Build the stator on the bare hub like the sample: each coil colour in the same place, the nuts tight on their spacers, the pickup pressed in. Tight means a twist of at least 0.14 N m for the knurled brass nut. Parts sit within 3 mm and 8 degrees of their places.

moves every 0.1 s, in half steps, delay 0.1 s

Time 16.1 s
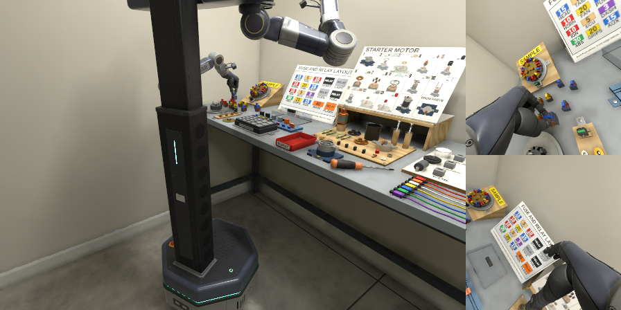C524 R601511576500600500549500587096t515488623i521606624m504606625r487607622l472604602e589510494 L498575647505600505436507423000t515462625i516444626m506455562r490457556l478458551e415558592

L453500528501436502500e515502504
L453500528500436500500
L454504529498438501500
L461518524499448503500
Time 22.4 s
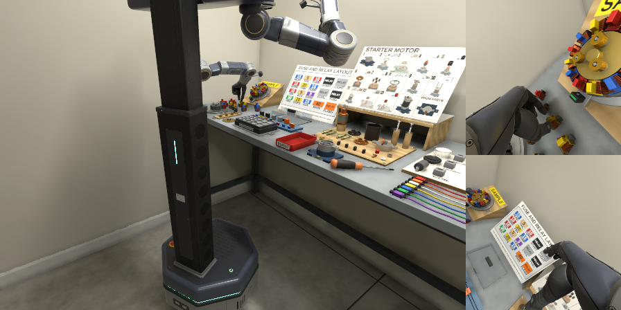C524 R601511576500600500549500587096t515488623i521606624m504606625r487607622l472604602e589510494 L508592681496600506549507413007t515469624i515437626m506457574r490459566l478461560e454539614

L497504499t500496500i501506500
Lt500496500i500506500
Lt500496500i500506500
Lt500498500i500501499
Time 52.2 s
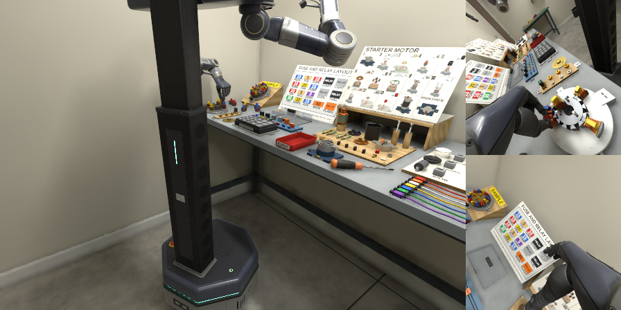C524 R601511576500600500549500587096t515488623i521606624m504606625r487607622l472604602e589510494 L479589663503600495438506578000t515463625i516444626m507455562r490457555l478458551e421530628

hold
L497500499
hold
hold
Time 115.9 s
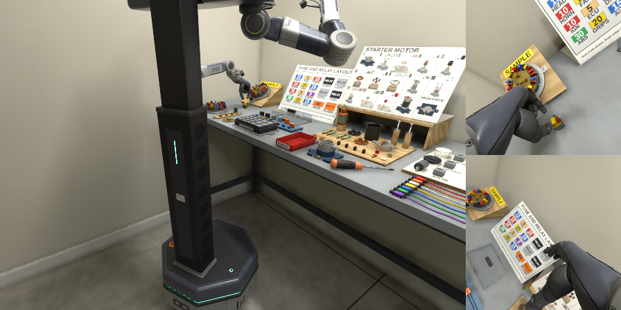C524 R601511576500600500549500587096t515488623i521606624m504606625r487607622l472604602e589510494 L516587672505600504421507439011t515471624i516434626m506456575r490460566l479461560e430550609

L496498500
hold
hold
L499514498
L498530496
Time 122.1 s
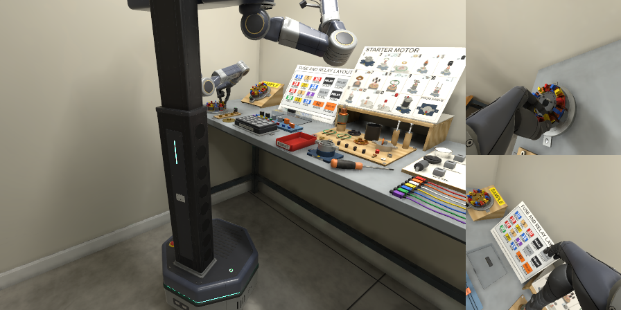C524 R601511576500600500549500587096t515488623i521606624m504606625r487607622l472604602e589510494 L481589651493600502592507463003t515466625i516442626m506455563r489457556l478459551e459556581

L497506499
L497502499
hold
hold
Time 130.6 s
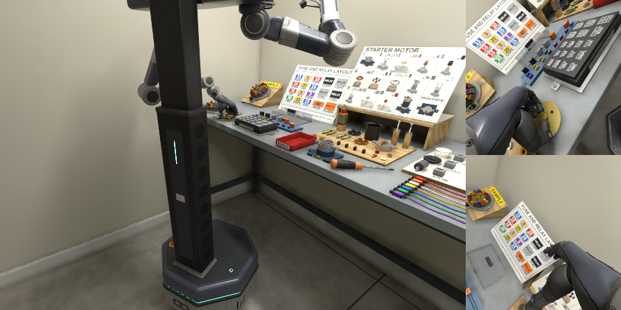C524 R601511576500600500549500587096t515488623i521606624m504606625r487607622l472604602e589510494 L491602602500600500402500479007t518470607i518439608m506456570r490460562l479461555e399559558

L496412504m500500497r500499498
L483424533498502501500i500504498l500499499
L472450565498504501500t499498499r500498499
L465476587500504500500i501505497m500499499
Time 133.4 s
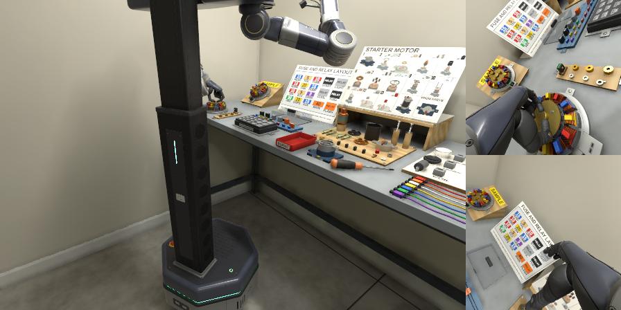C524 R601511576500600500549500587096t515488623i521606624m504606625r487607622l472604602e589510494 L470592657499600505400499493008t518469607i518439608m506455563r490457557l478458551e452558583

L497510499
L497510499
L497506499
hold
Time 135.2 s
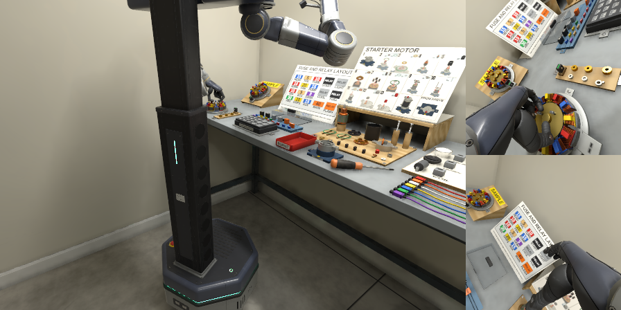C524 R601511576500600500549500587096t515488623i521606624m504606625r487607622l472604602e589510494 L470591656499600505400499493013t518473607i518436608m506455563r490457557l478458551e452558583

L509478437496550500500t500498499m500501507l500501503
L511496428494558501500m500500506r500503504l501502503
L512512420494554501500m500500505r500502504l501501504
L511526419496542500500e454522462
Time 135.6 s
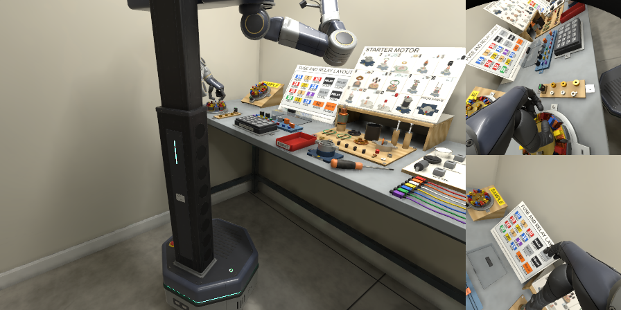C524 R601511576500600500549500587096t515488623i521606624m504606625r487607622l472604602e589510494 L472587641499600502406499534011t518471606i518435608m506456571r490460562l479461555e450559583

L510538421496528497500m500500502r500500502l500499503e443524453
L508542431496516497500r500500502l500500502
L505536448497508499500
L504524467500504500500r500499501
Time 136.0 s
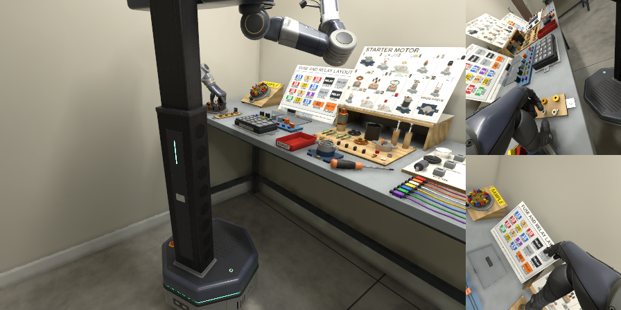C524 R601511576500600500549500587096t515488623i521606624m504606625r487607622l472604602e589510494 L475595625500600500414500552011t518471606i518435608m506456574r490461565l479461559e440563573

L501512484r500499501
hold
hold
hold
L497512499499500498500
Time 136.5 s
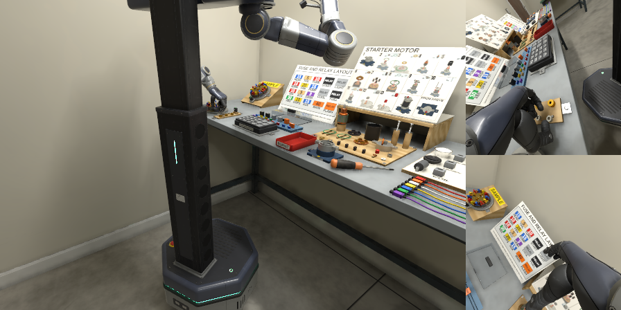C524 R601511576500600500549500587096t515488623i521606624m504606625r487607622l472604602e589510494 L476597622500600500415499553011t518471606i518435608m506456574r490460566l479461560e437564569

L498524501
L497528499
L497526499
L497516499
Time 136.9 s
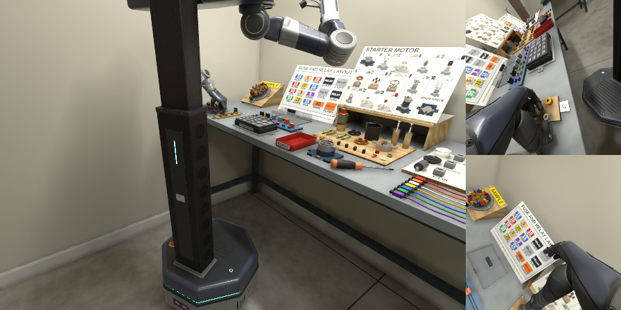C524 R601511576500600500549500587096t515488623i521606624m504606625r487607622l472604602e589510494 L476601622500600500415500553011t518471606i518435608m506456574r490460566l479461560e436564568

hold
hold
Lt500496500i500505500
Lt500495500
Li500505500
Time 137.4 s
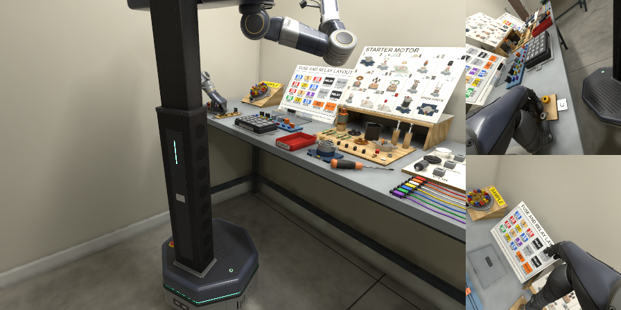C524 R601511576500600500549500587096t515488623i521606624m504606625r487607622l472604602e589510494 L475604622500600500415500553010t518471606i518436608m506456574r490460566l479461560e436564568

Li501505500
Li501505500
Lt500498500i501506500
Lt500501499i500501498
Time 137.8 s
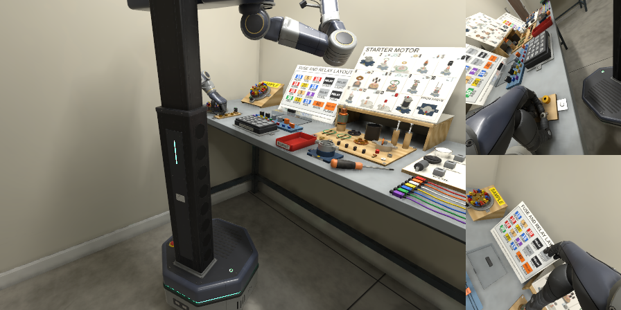C524 R601511576500600500549500587096t515488623i521606624m504606625r487607622l472604602e589510494 L475604622500600500415500553003t518467606i519442608m506456574r490460566l479461560e436564568

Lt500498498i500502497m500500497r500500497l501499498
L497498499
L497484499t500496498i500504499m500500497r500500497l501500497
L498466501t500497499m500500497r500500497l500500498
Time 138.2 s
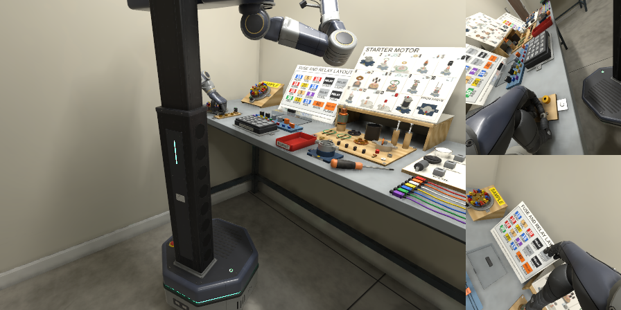C524 R601511576500600500549500587096t515488623i521606624m504606625r487607622l472604602e589510494 L475604622500600500415500553002t518466605i518443607m506456572r490460564l479460558e436564568

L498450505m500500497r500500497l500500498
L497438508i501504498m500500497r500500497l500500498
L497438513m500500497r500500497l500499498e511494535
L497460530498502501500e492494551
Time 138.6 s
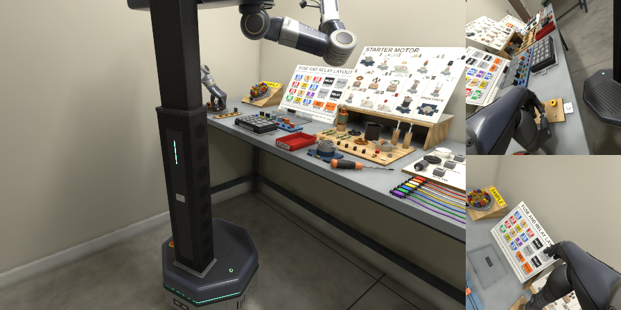C524 R601511576500600500549500587096t515488623i521606624m504606625r487607622l472604602e589510494 L475593623500600500415500553001t518466606i518443608m507456568r490460561l479460555e438564571

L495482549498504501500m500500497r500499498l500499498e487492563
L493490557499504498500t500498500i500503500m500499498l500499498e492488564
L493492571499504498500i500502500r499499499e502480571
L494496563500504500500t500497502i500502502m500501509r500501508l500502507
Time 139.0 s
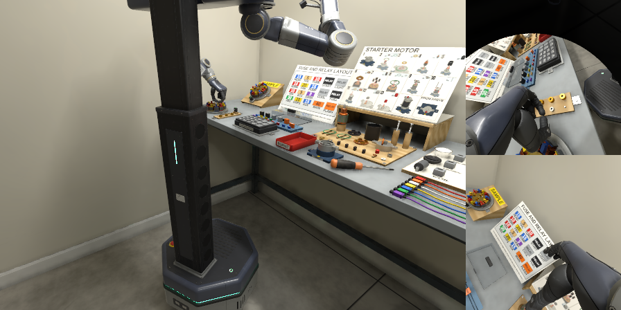C524 R601511576500600500549500587096t515488623i521606624m504606625r487607622l472604602e589510494 L475587633500600499416501555000t518463605i519447606m507456565r490459558l478459553e437562583

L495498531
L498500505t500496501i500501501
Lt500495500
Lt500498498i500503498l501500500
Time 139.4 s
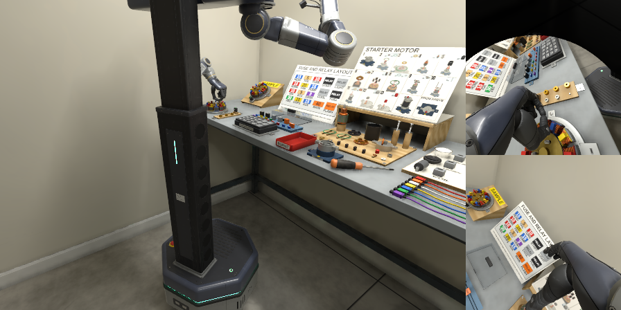C524 R601511576500600500549500587096t515488623i521606624m504606625r487607622l472604602e589510494 L475587642500600499417501556000t518461607i519448608m507457573r490460566l478461559e438559591

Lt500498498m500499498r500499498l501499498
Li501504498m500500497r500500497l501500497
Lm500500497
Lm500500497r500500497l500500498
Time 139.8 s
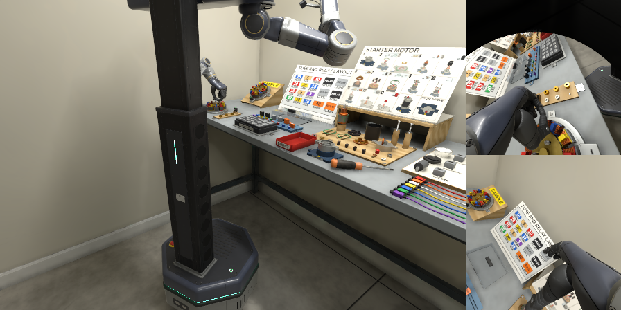C524 R601511576500600500549500587096t515488623i521606624m504606625r487607622l472604602e589510494 L475587641500600499417501556000t517460606i519449608m507456572r490460564l479461558e438559591

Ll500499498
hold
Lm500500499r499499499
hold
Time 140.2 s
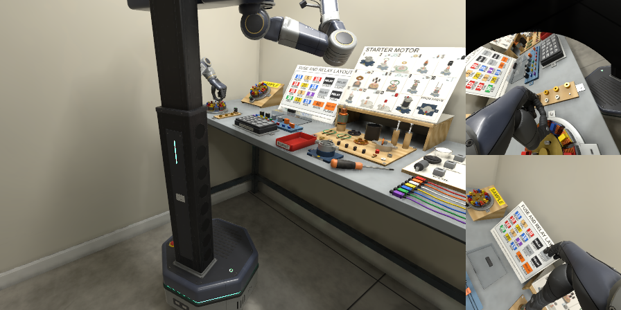C524 R601511576500600500549500587096t515488623i521606624m504606625r487607622l472604602e589510494 L475587641500600499417501556000t517460606i520449608m507456569r491460561l479460555e438559591

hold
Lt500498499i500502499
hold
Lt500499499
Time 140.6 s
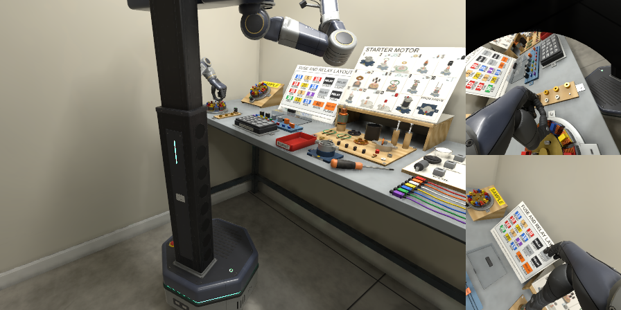C524 R601511576500600500549500587096t515488623i521606624m504606625r487607622l472604602e589510494 L475587641500600499417501556000t517460606i519449608m507456568r490459561l479460555e438559591

L496496500502498499500i500501499
L489484505504488496500t500503499i500496499m500500502r500500501l500500501
L482468513507474492500t500508501i499489500m499500504r500501503l500501503
L469450522512458487500t500511501i498486500m499500505r500501505l500501504
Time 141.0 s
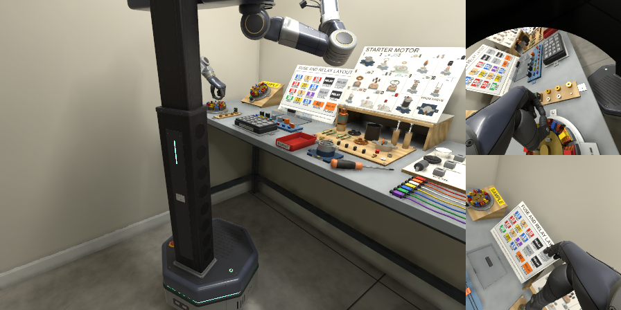C524 R601511576500600500549500587096t515488623i521606624m504606625r487607622l472604602e589510494 L474584643502600502414501550000t517462606i519447607m507457569r490459562l479460556e437560590

L450440529515444486500m500501503
L426444530513434487500t500504500m500500502
L408458526508432489500
L395476519502432495500
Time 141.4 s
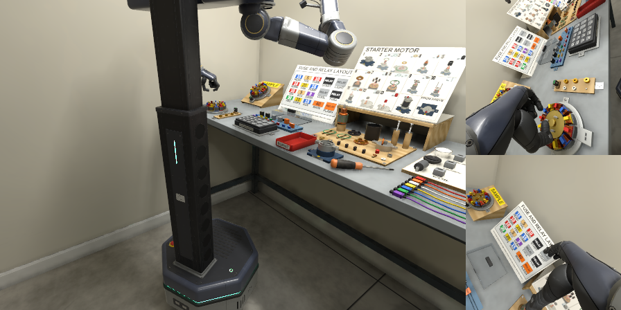C524 R601511576500600500549500587096t515488623i521606624m504606625r487607622l472604602e589510494 L461572649509599514401508508011t517471607i517434608m506457574r490460566l478461559e435562585

L386490512496434500500
L383502503492436502500
L383512494489440501500
L385520484486442503500
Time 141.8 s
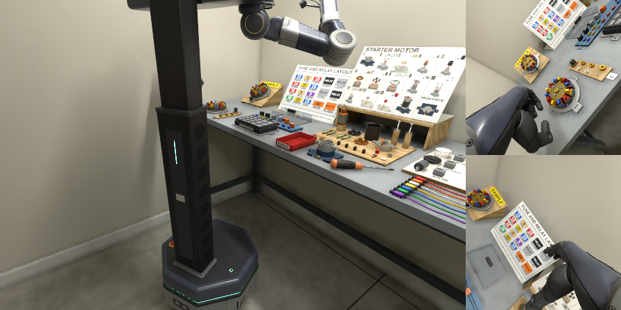C524 R601511576500600500549500587096t515488623i521606624m504606625r487607622l472604602e589510494 L436571651503599513409508459011t517471607i517434608m506457574r490460566l478461559e432563579

L387526476484444504500
L392532467481448503500
L396538458478450500500
L401542453478452500500
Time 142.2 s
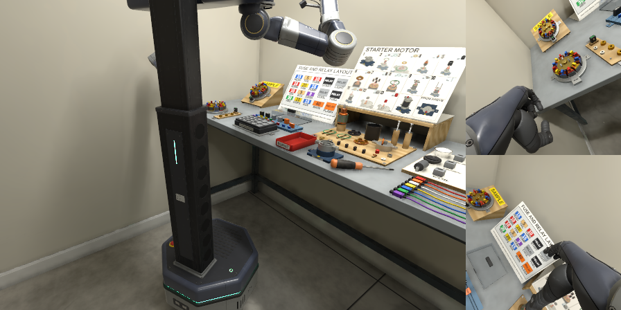C524 R601511576500600500549500587096t515488623i521606624m504606625r487607622l472604602e589510494 L411577645499600500434499424011t517471607i517434608m506457574r490460566l478461559e430564575

L406544446477454498500
L414548436474454497500
L421552427473456496500
L429552424472458494500
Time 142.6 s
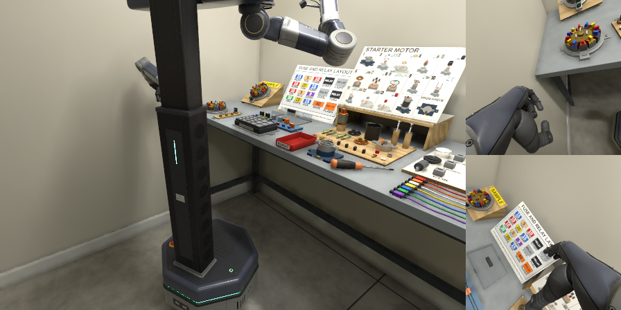C524 R601511576500600500549500587096t515488623i521606624m504606625r487607622l472604602e589510494 L391588631505598481466484408011t517471607i517434608m506457574r490460566l478461559e429564574

L437554419470458493500
L449556411470460488500
L462556405470462486500
L470556403468464485500
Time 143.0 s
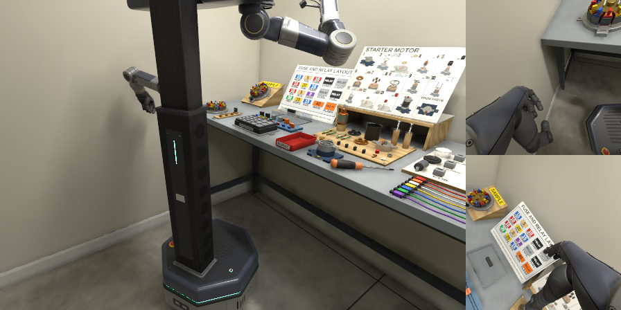C524 R601511576500600500549500587096t515488623i521606624m504606625r487607622l472604602e589510494 L380599615519592465490466406011t517471607i517434608m506457574r490460566l478461559e428564574

L478558402467464483500
L493556401469466478500
L510554399470468475500
L518552402471470472500
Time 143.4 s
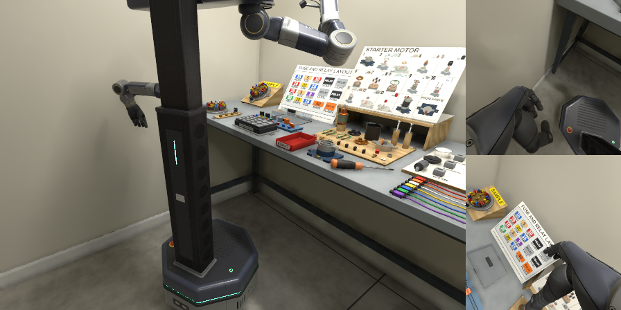C524 R601511576500600500549500587096t515488623i521606624m504606625r487607622l472604602e589510494 L377612589547574452510442419011t517471607i517434608m506457574r490460566l478461559e426564575

L521546411473474473500
L516532438479484481500
L510518462486492489500
L503508483494496496500
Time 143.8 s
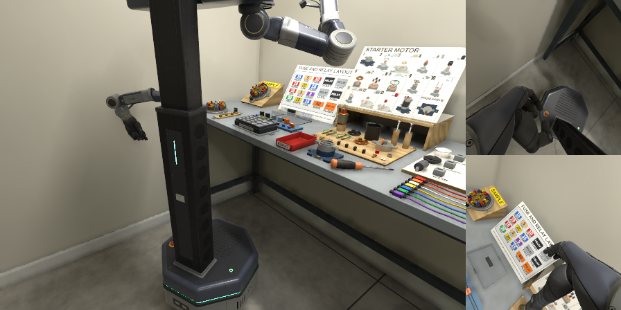C524 R601511576500600500549500587096t515488623i521606624m504606625r487607622l472604602e589510494 L382620572567555450511426433011t517471607i517434608m506457574r490460566l478461559e423564577

hold
hold
hold
B498500497
B495499488
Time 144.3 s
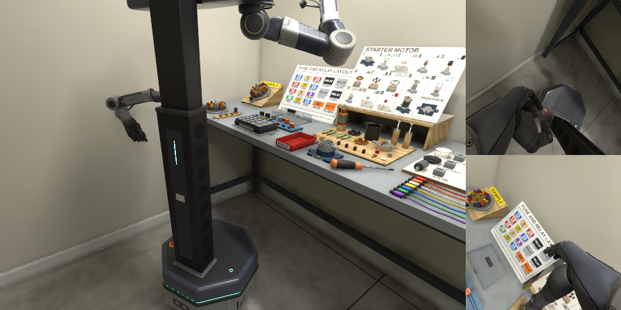C524 R601511576500600500549500587096t515488623i521606624m504606625r487607622l472604602e589510494 L383621571568554450511425435011t517471607i517434608m506457574r490460566l478461559e422564577

B490497477
B486496467
B481496457
B477495448
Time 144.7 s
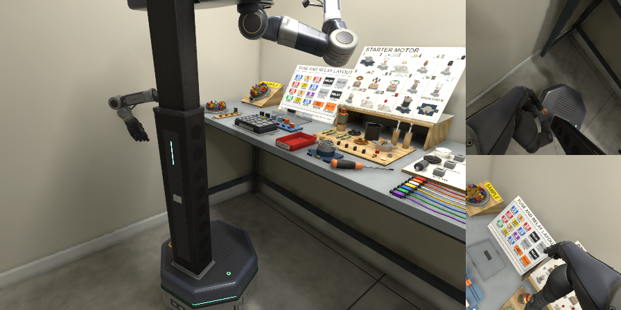C524 R602511567500600500553500585096t515488623i521606624m504606625r487607622l472604602e586510482 L384621573565554446508425434011t517471607i517434608m506457574r490460566l478461559e425564575

B474494441
B472494435
B470494430
B468493426
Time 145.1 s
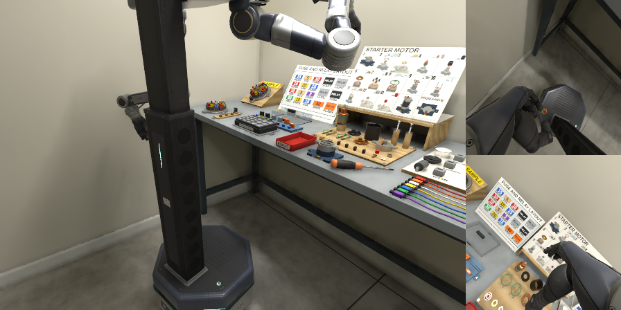C524 R605511527500600500569500573096t515488623i521606624m504606625r487607622l472604602e573510450 L392621575554554435495425434011t517471607i517434608m506457574r490460566l478461559e431564570

B467493423
B466493423
B466494424
B468494426
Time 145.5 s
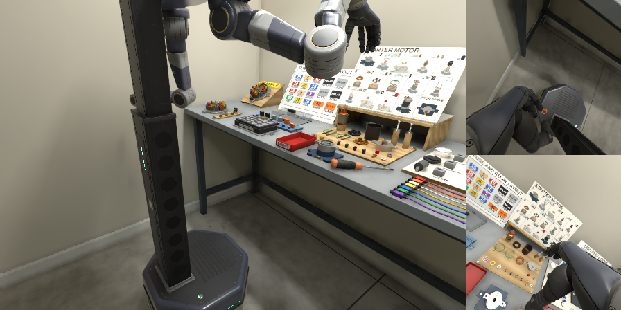C524 R597511479500600500584500555096t515488623i521606624m504606625r487607622l472604602e548510412 L401621576537554424480425437011t517471607i517434608m506457574r490460566l478461559e439564562

B470494429
B472494435
B475494442
B478495449
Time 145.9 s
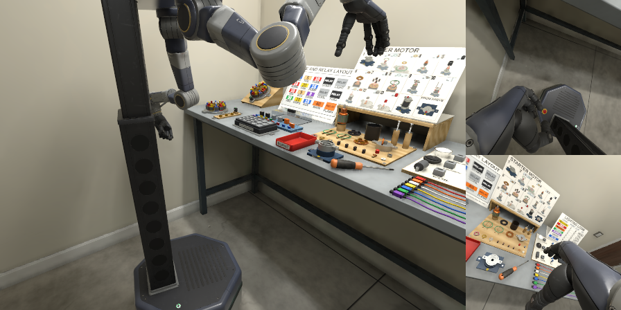C524 R582511442500600500593500537096t515488623i521606624m504606625r487607622l472604602e517510383 L409621575521554419468425442011t517471607i517434608m506457574r490460566l478461559e444564554

B482496458
B486497468
B490497478
B495498488
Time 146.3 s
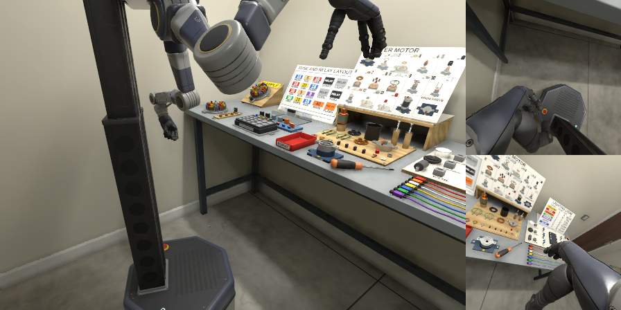C524 R564510415500600500598500522096t515488623i521606624m504606625r487607622l472604602e496510369 L415621574508554416459425448011t517471607i517434608m506457574r490460566l478461559e445564548

hold
hold
hold
hold
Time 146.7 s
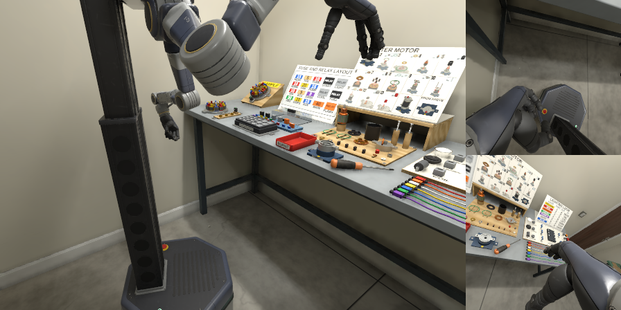C524 R562511411500600500598500520096t515488623i521606624m504606625r487607622l472604602e492510367 L416621573506554416458425449011t517471607i517434608m506457574r490460566l478461559e446564547

hold
hold
hold
hold
